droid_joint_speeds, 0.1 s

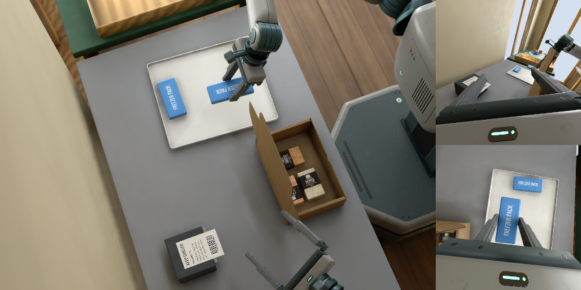R joints 106 44 -91 120 -98 89 80, 604 -201 126, 38 -3 -92, -7 -100 0, 57. L joints 52 57 -29 96 -53 55 -27, 676 263 230, 39 -91 -14, -84 -41 36, 128. Torso joints 518. Base. Camera 856 575 1850, -8 -34 -94, -94 35 -4

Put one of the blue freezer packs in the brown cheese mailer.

[0.10, -0.28, 0.05, 0.50, 0.13, 0.11, 0.77, 0.65, 0.00, 0.00, 0.00, 0.00, 0.00, 0.00, 0.00, 0.00, 0.000, 0.000, 0.000, 0.00]
